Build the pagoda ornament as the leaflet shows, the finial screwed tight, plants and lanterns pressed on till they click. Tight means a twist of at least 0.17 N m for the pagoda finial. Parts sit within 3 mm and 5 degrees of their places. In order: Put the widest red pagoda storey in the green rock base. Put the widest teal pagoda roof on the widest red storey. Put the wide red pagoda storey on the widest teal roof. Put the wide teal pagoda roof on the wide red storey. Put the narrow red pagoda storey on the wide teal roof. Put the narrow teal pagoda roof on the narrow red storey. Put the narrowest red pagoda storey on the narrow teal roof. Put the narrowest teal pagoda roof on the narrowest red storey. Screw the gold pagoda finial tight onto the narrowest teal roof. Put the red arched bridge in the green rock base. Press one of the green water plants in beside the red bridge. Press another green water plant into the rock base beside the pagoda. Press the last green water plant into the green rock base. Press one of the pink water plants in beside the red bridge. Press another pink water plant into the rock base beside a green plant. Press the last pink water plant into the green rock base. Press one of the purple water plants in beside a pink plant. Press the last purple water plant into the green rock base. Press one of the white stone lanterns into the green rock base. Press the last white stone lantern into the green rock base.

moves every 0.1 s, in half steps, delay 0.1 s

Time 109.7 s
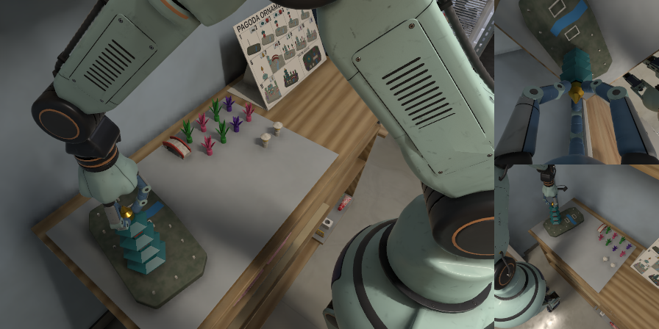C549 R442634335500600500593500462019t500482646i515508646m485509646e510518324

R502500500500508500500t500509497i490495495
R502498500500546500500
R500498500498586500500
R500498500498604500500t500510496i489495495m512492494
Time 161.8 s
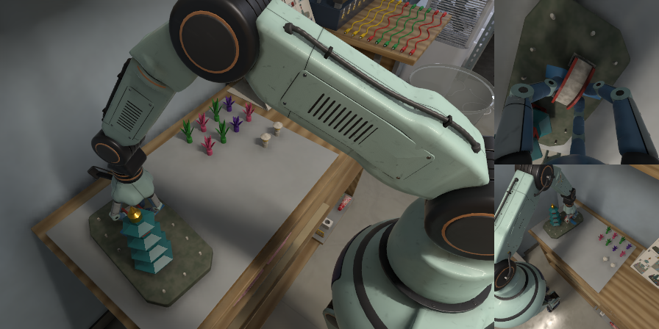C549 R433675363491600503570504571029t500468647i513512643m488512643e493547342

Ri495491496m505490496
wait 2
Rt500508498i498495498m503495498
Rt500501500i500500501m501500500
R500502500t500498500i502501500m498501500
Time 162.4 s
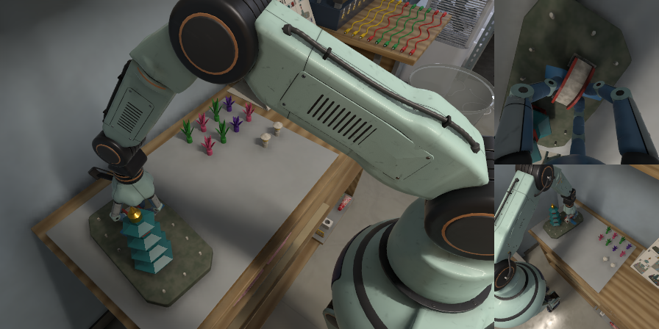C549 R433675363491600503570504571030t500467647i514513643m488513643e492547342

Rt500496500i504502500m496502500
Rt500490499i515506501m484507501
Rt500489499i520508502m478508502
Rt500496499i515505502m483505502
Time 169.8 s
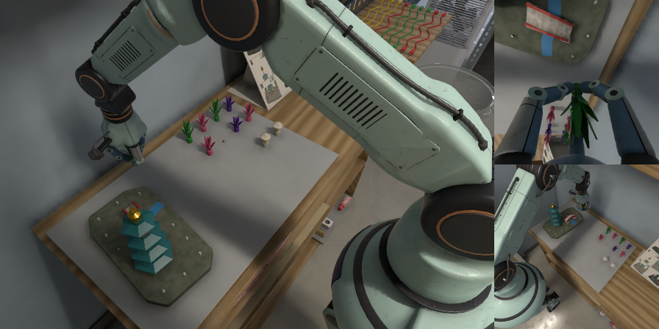C549 R425652381493599510436487576012t500486646i512507646m488507646e497543345

R422536419500472502500
R428552426500476502500
R437564435500480502500
R456572457500484502500
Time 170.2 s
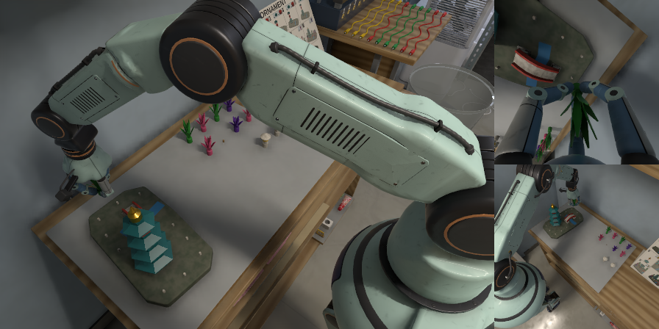C549 R409663364491599508423487562012t500486646i512506646m488507646e487557338

R476570477500488502500
R491550491
R498530498
R500516500
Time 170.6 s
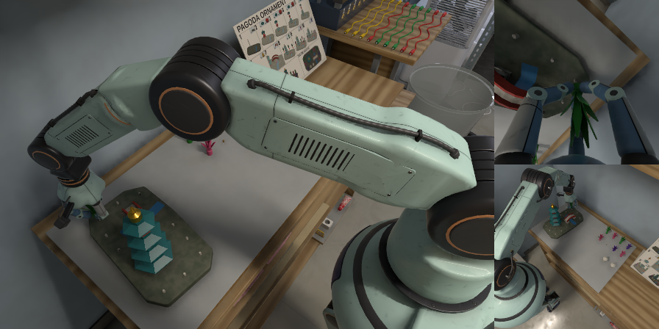C549 R406674361490599508420487558012t500486646i512506646m488507646e484567337

R500508502i484493491m515491491
hold
hold
hold
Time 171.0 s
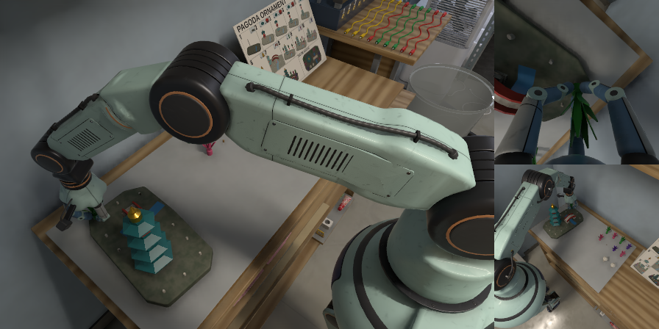C549 R406675361489599508420487558012t500486646i512507646m488506646e483567337

R500502500498500498500
R498506502495500489500
R498510502495500487500
R500512500
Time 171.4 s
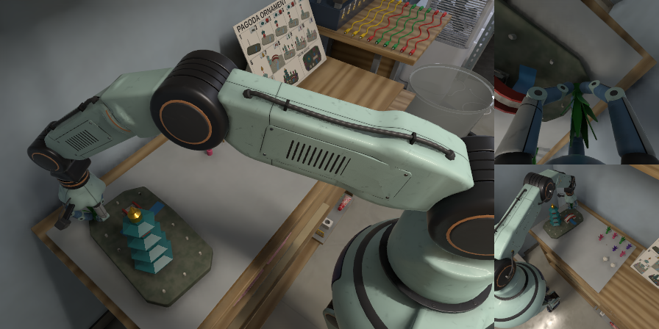C549 R406676361494600506419492558012t500486646i512507646m488506646e483570337

R500510500
R500510500
R500510500
R500510500
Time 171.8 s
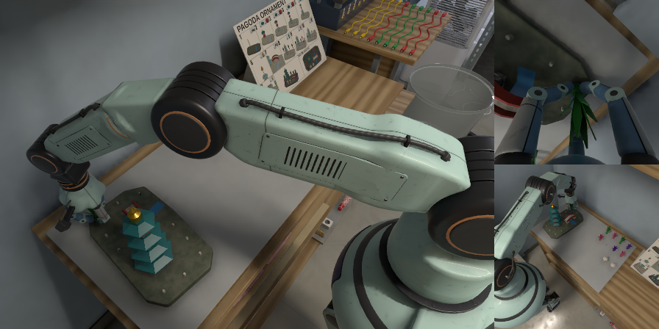C549 R406679361496600505419494558012t500487646i512507646m488506646e482575337

R500508500
hold
Ri485491491m516493491
hold
hold
R500500500
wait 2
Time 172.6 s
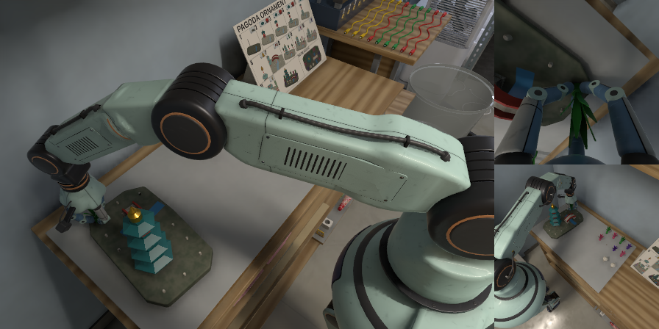C549 R406679361496600505419493558012t500487646i512507646m488507646e482575337

hold
Rt500508496i490495495m510495495
Rt500501499i498499499m502499499
Rt500498500i501501500m499501500
Rt500496500i503502500m497502500
Rt500492500i507504500m494504500
Rt500489500i511506500m489507500
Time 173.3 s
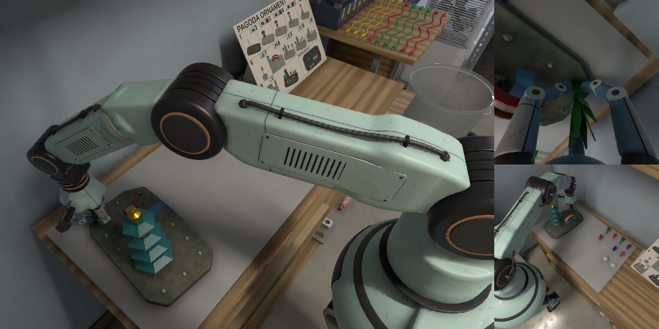C549 R406679361496600505419493558021t500481646i516509646m484509646e482575337

Ri508505500m492505500
hold
Rm499501500
hold
R500492500
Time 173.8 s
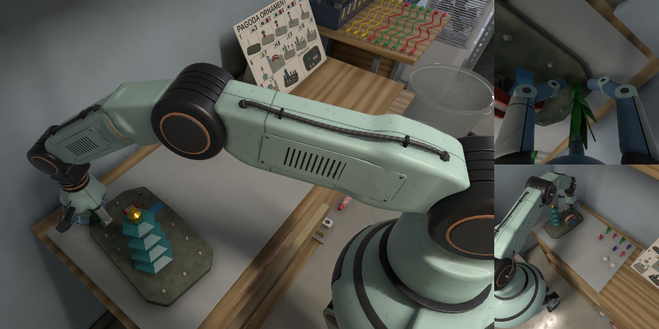C549 R406679361496600505419493558038t500473646i524514646m476513646e482575337

R500468502
R500444502
R502426500
R502424500
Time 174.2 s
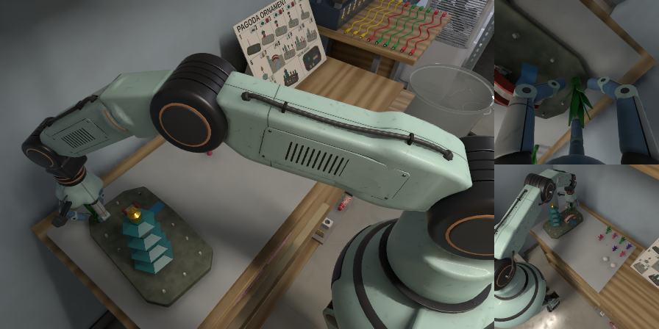C549 R406670362495600505419493558039t500473646i524514646m477514646e484567337

R502436500
R505452511500498500500t500501500
R517470530500496498500
R533482552500494498500t500498500i501501500m498501500
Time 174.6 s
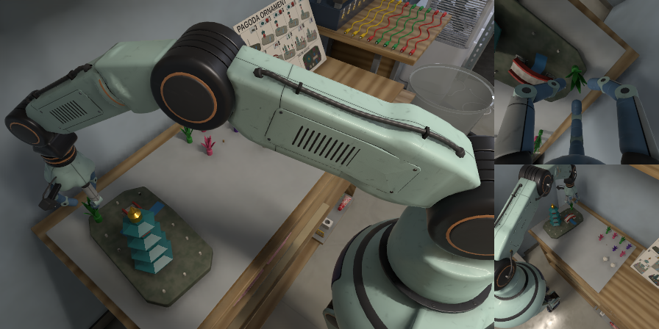C549 R407658363495600505418493557039t500473646i524514646m477514646e486559338

R546488575500492498500
R556490591502488498500
R562494599502484498500
R565496604502482498500
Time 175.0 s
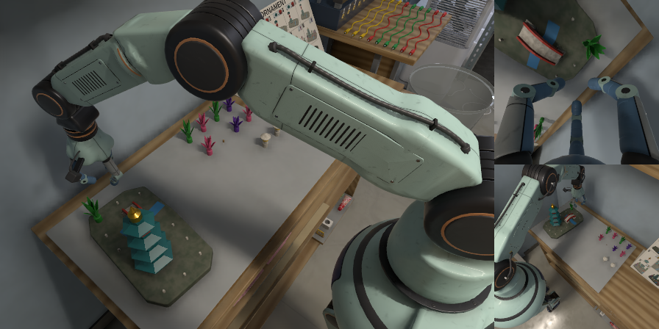C549 R416655378496600506415493552042t500471646i525515646m475515646e491554345

R567498606502480498500
R565500606502480496500
R567502606502480496500
R565506604502482496500
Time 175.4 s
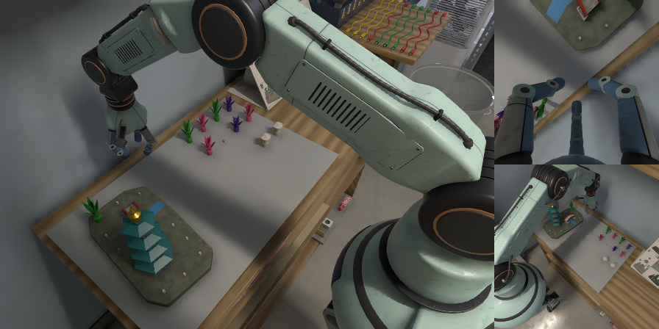C549 R430655401496600506408494539042t500471646i525515646m475515646e498552357

R563508603502484498500
R563510603502484498500
R558512593502486498500
R550516576502490498500
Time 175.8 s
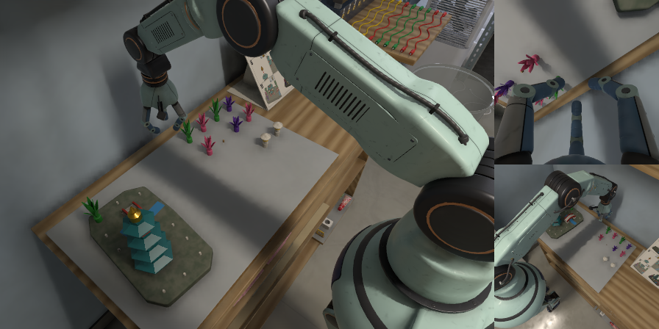C549 R445656424497600506404495526042t500471646i525515646m475515646e505555368

R536520554502494498500
R521520532
R507518513
R502512504502500500500
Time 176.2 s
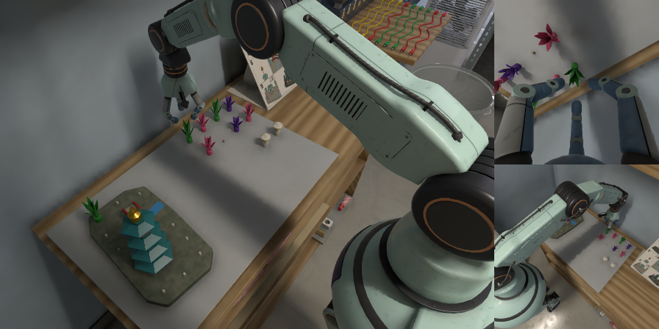C549 R453660436497600507402496521042t500471646i525515646m475515646e509561375

R500508500
hold
hold
hold
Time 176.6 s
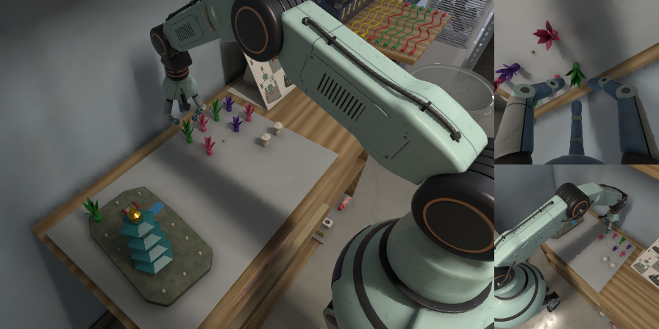C549 R453662437497600508402496521042t500471646i525515646m475515646e509562375

R502514498
R502530496500500498500
R502546498
R500556500
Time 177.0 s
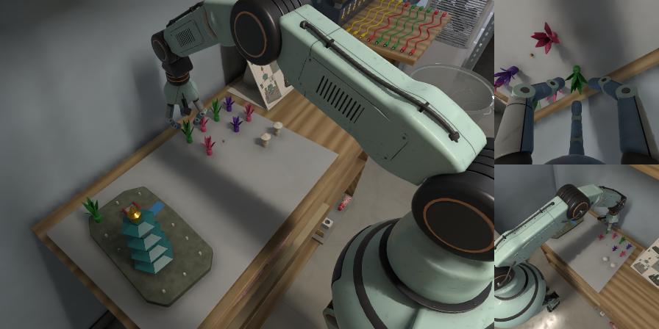C549 R453667436498600508402497521042t500471646i525515646m475515646e508563376

R502564500
R500562500t500504500i497498500m504498500
R500552500
R500538500t500504500m504498500
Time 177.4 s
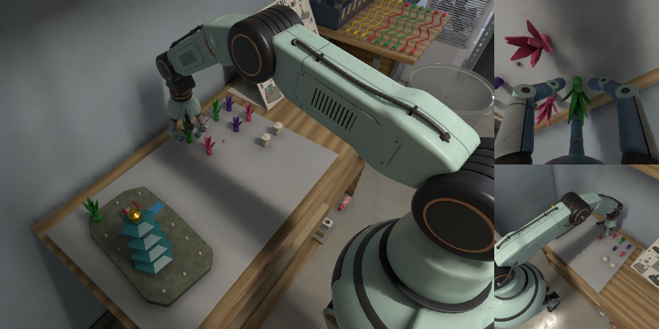C549 R454680436498600508402497521039t500473646i523514646m476514646e507573377

R500526500t500504500i497498500m504498500
R500514500t500500501i501500500m500499500
Rt500504499i495497499m505497498
Rt500502500i498498500m501499500
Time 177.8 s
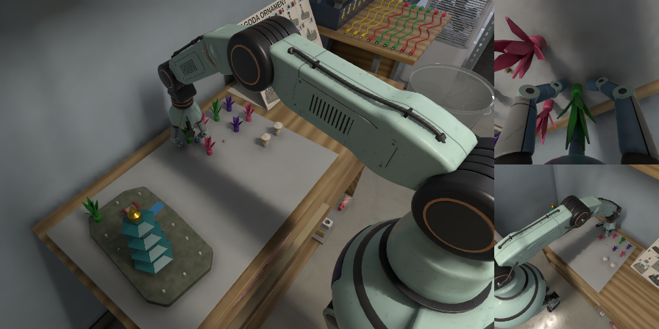C549 R454685436498600508402497521032t500476647i521513646m480512646e506577378

Rt500505498i495497498m505497498
Rt500503500i498499501m502499501
Rt500503501i498499501m502499501
Rt500502501i498499501m502499501
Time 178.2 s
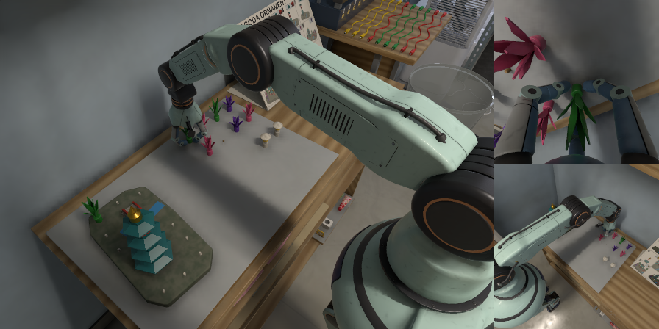C549 R454685436498600508402497521023t500481646i517510646m483510646e506577378

Rt500504500i496498500m503498500
Rt500505500i496498500m504498500
Rt500505500i496498500m504498500
Rt500505500i496498500m500501500
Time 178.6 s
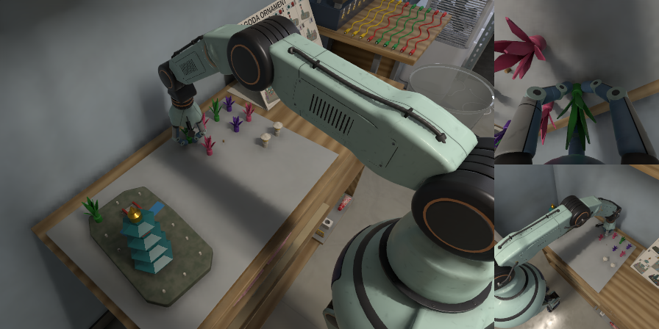C549 R454685436498600508402497521016t500485647i514508647m486508647e506577378

Rt500504498i495497497m505497497
Rt500508495i489493493m512493493
Ri489493493
hold
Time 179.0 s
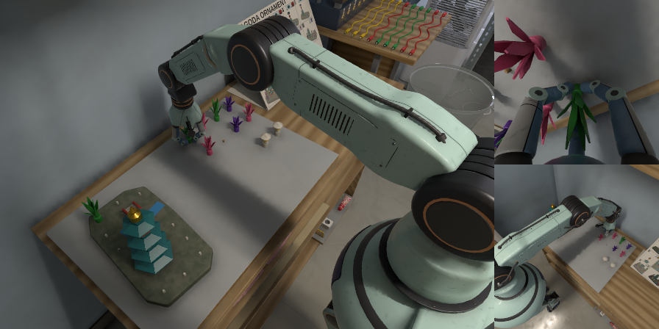C549 R454685436498600508402497521013t500487646i513507646m487507646e506577378

hold
R500476500
R496450498
R484434482500504500500
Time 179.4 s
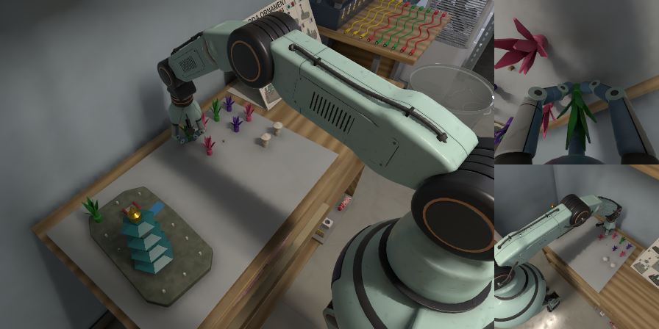C549 R454681436498600508402496521013t500487646i513507646m487507646e507576377

R468430464500510500500
R448438438498514500500
R437450417498518500500
R434460402500522500500
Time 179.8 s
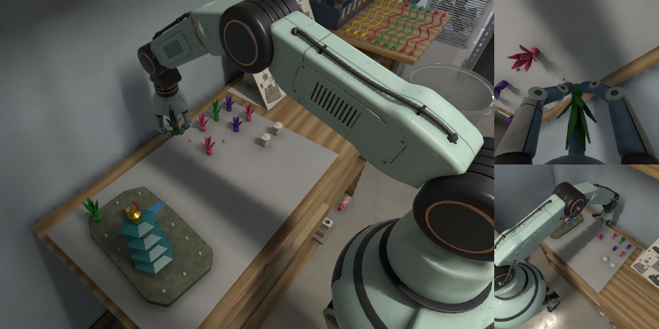C549 R445667426498600508404496529013t500487646i513507646m487507646e504565372

R439468395498524500500t500509495i488494493m512493493
R445478391498524500500t500510495i486493492m514493492
R450484386498526500500t500511494i485492491m515492491
R455490382498526500500
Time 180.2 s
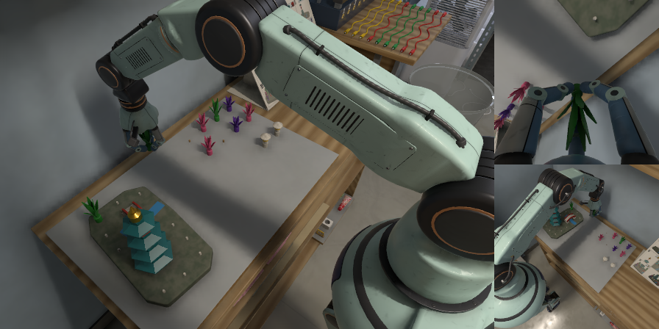C549 R432661403500600508411496546012t500487646i513507646m487507646e497557359

R463496381500526500500
R467500378500528500500
R475506379498526500500
R483512379498524500500
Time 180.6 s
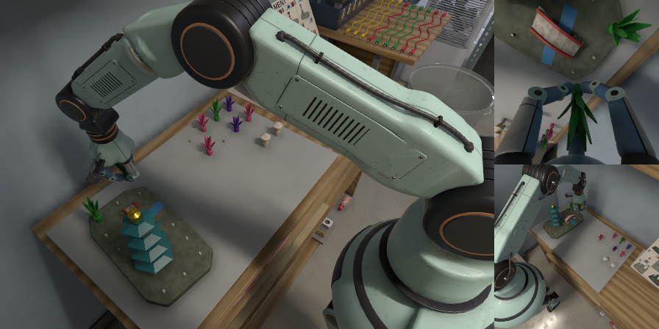C549 R423660373502600508424496565012t500487645i513507646m487507646e491551342

R489516376500524500500
R499526383500520500500
R504536392500516500500
R507544420498512500500
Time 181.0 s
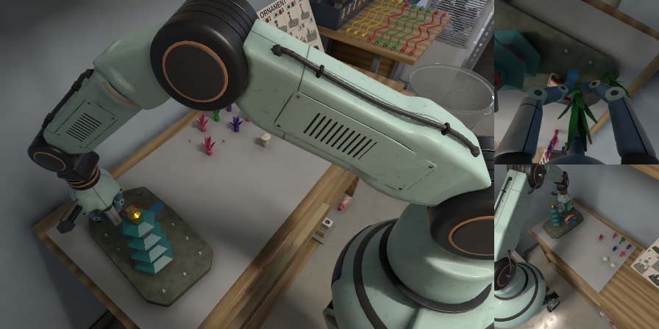C549 R422665350503600509434496575012t500487645i513507646m487507646e488549332

R505548450498508500500
R503542476
R503528494
R502516500
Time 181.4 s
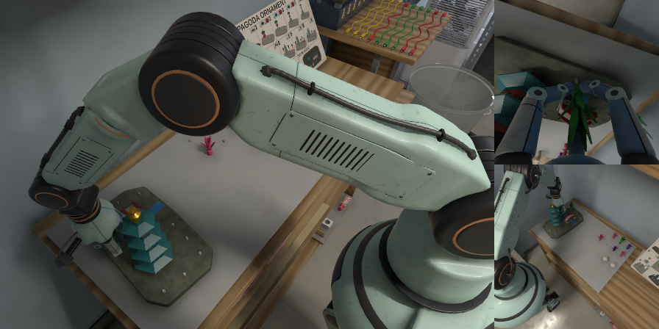C549 R423674340504600508438496578012t500487645i513507646m487507646e485553326

R500506502
hold
hold
R500500500
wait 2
R500504500498502500500
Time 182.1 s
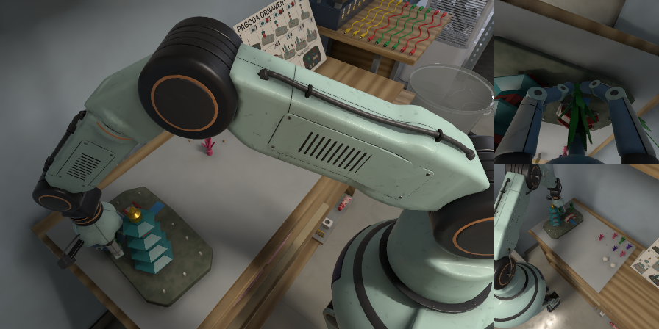C549 R423676340504600508438496578012t500487645i513507646m487507646e485555326

R500508500496502502500i484493491m516493492
R500510500
R500510500
R500510500
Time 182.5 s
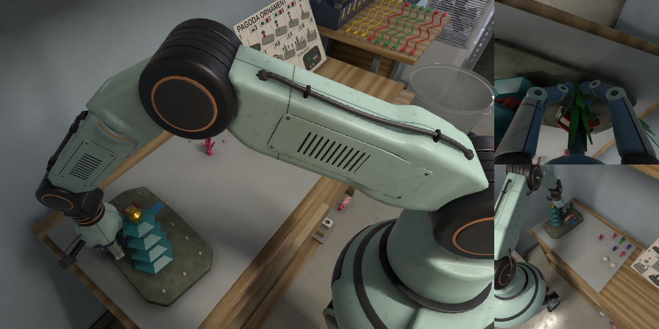C549 R423677340503600506438497579012t500487645i512508646m487507646e485555327

R500510500
R500510500
R500510500
hold
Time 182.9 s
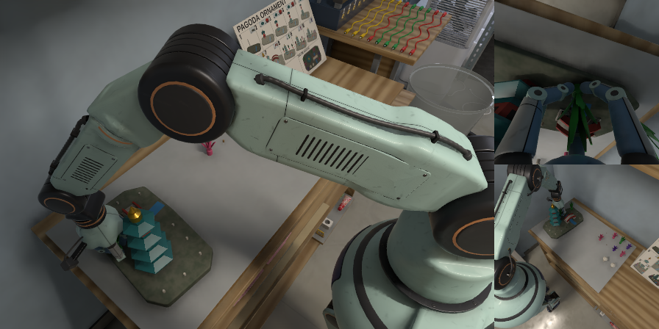C549 R423679340503600506438497579012t500487645i512508646m487507646e484557327

R500506500
R500500500
hold
hold
hold
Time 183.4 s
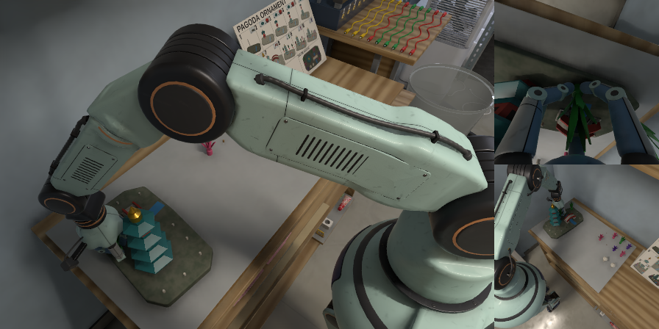C549 R423679340503600506438497579013t500487646i513508646m487507646e484557327

hold
Rt500510495m517493490
Rt500505498i492496496m509496496
Rt500500499i499500500m500500501
Rt500498500i502501500m498501500
Rt500496500i503502500m497502500
Rt500489500i509505500m491505499
Rt500489501i510506501m490506500
Ri507504501m494504501
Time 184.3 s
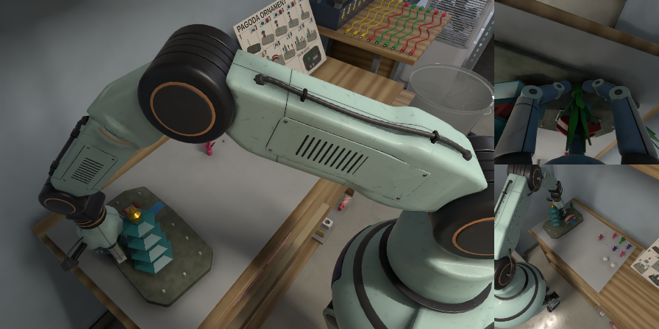C549 R423679340503600506438497579027t500479646i518511646m481510646e484557327

Ri503501500
R500484500m500501500
R500456500t500499500
R500430500
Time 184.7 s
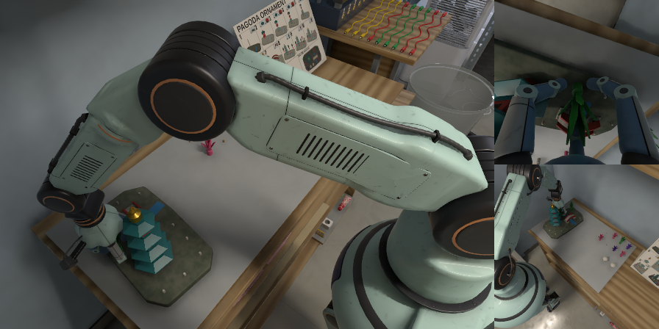C549 R423675340503600506438497579037t500474646i523513646m477514647e485554327

R500414502
R494406515500502498500t500498500i502501500m498501500
R485400541502508498500
R484410569502512500500
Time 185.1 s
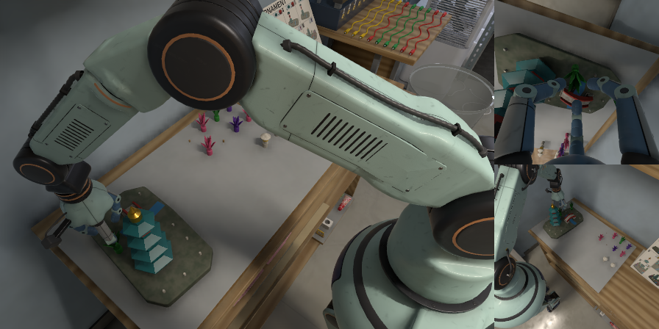C549 R422654345503600507441496580041t500472646i524514646m476514647e491543328

R488428595504514500500t500499500
R498450612504516500500
R515468624504518502500
R533492618506518503500
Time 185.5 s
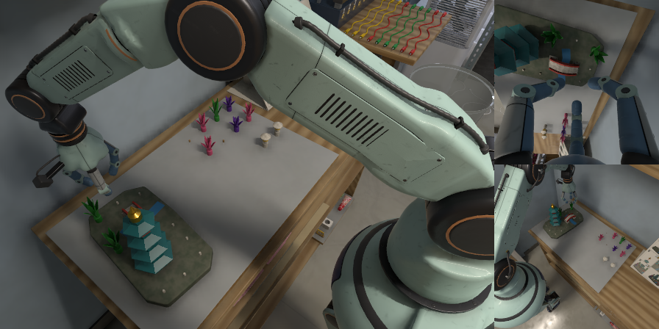C549 R422642368503600508451494587042t500471646i525514646m475515647e494542338

R552512616506518503500
R564534599506516503500
R573554586506516503500
R567566564504514500500
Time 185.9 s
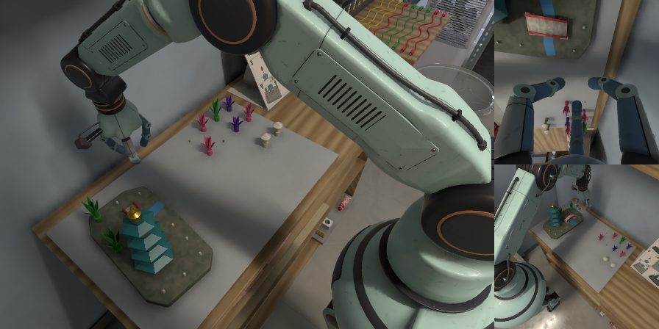C549 R433647389502599511461490592042t500471646i525514646m475515647e498541347

R552574540502510500500
R532568520502506500500
R515548508502504500500
R504526502
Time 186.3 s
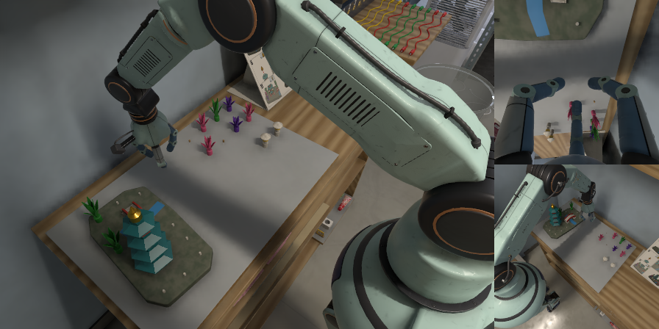C549 R443662397503599512468489594042t500471646i525514646m475515647e500545354

hold
R500502500
hold
hold
B500498500
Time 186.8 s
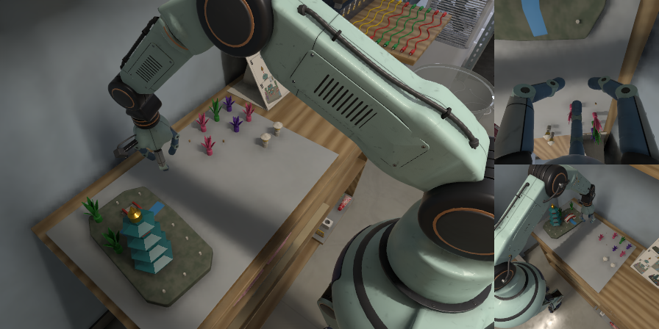C549 R443664397503599513468489594042t500471646i525514646m475515647e499547354

B499491499
B497483499
B496477499
B496476499
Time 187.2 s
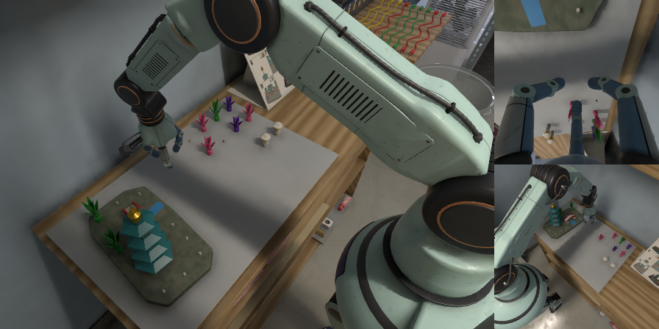C549 R447664400503599513468489594042t500471646i525514646m475515647e502547357

B497481498
B499489499
hold
hold
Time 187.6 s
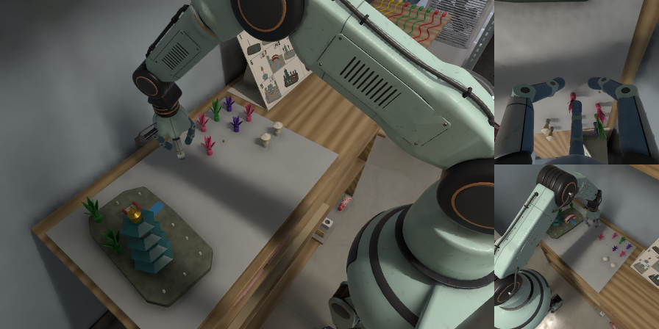C549 R453664406503599513469489594042t500471646i525514646m475515647e509547363

hold
hold
hold
hold
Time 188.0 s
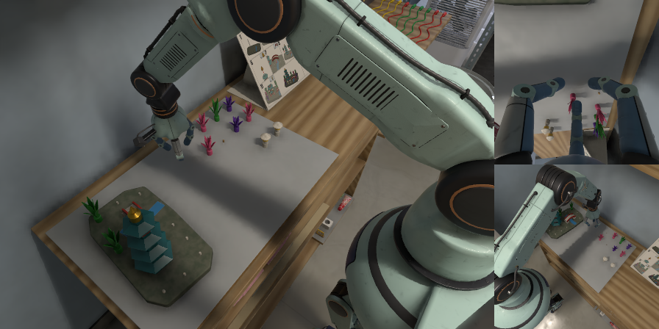C549 R453664406503599513469489594042t500471646i525514646m475515647e508547363

hold
R510496523500502500500
R518490552502506500500
R528486577504512502500
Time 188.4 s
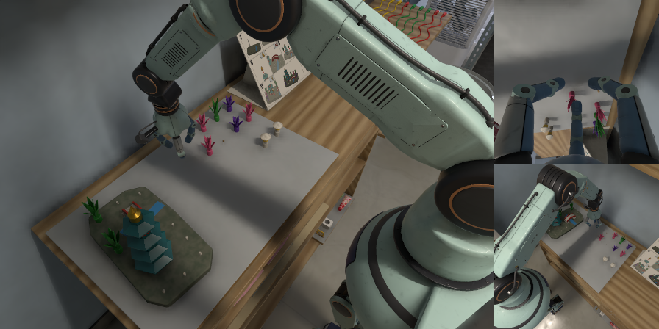C549 R454663411503599513471488595042t500471646i525514646m475515647e510547366

R534484592504516502500
R537482605504520504500
R538482609506522505500
R540484611506522505500
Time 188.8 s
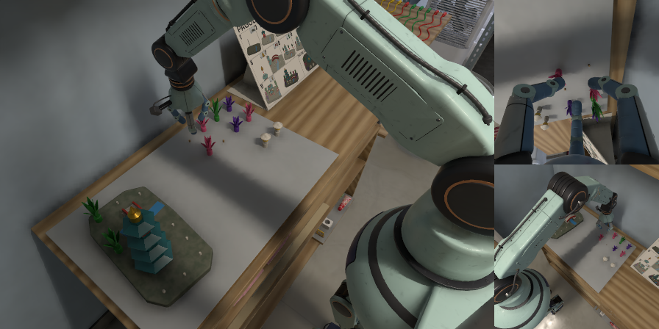C549 R462659433502599516485485598042t500471646i525514646m475515647e516550375

R540486611506522505500
R537492605506518503500
R532498592506516503500
R523510567504510502500
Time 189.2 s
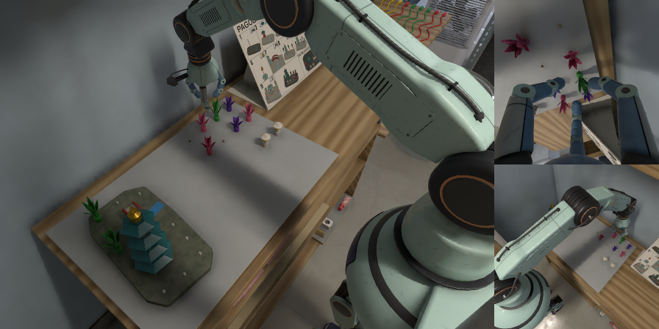C549 R470657454502598518498482598042t500471646i525514646m475515647e520556383

R517516544504506502500
R508518521
R501516506
R500510500
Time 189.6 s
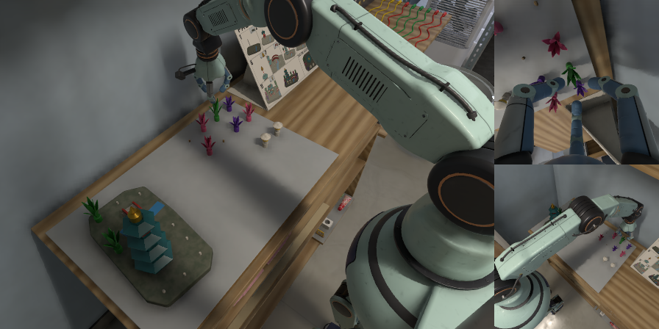C549 R473661462502598520503480598042t500471646i525514646m475515647e522563388

hold
R500502500
hold
hold
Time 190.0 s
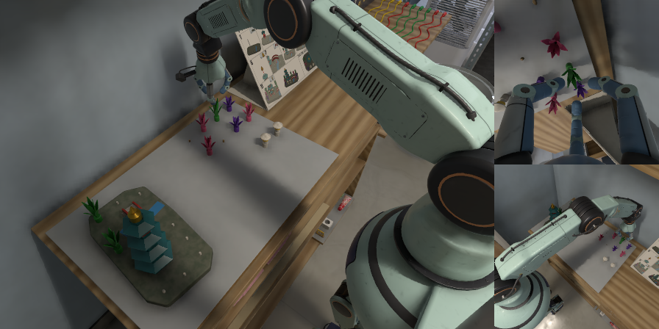C549 R473662462502598520503480598042t500471646i525514646m475515647e522564388

hold
R502512498
R504528498500502500500
R502546498
R500558500
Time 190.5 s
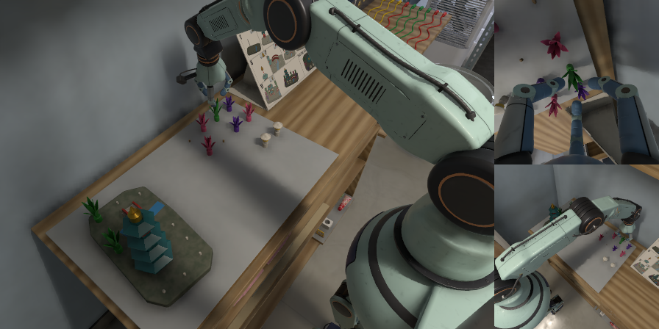C549 R473665462502598520503480598042t500471646i525514646m475515647e522565389

R500562500
R500562500t500505500i496498500m504497500
R500550500
R500540500t500505500i496498500m504497500
